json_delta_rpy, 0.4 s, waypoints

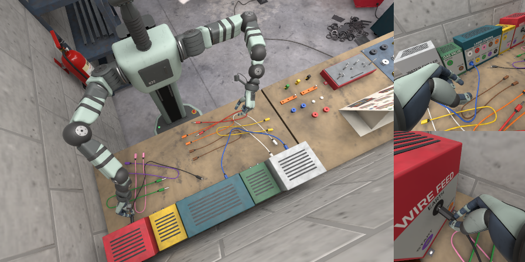R 632 -396 133, 59 17 -79, 1 -98 -20, 0, tips 12 30 105, 13 48 106, 6 36 62, -8 34 56. L 413 292 251, -5 -58 -81, -100 9 -1, 12, tips 13 -22 104, 13 -57 105, 6 -36 62, -8 -34 55. Base. Camera 732 -5 1092, -35 8 -93, 41 91 -8

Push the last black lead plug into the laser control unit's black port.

{"right": {"position": {"x": 4.3, "y": -0.9, "z": 6.4}, "thumb": {"thumb_x": 2.2, "thumb_y": 22.1, "thumb_z": -8.8}, "index": {"index_x": 4.1, "index_y": -22.2, "index_z": -9.7}, "middle": {"middle_x": 0.0, "middle_y": 0.0, "middle_z": -2.6}, "ring": {"ring_x": 0.0, "ring_y": 0.0, "ring_z": -3.0}}, "left": {"thumb": {"thumb_x": -0.3, "thumb_y": 0.7, "thumb_z": -0.1}, "index": {"index_x": -0.1, "index_y": 0.2, "index_z": 0.0}, "middle": {"middle_x": 0.0, "middle_y": 0.0, "middle_z": 0.1}, "ring": {"ring_x": 0.0, "ring_y": 0.0, "ring_z": 0.1}}}
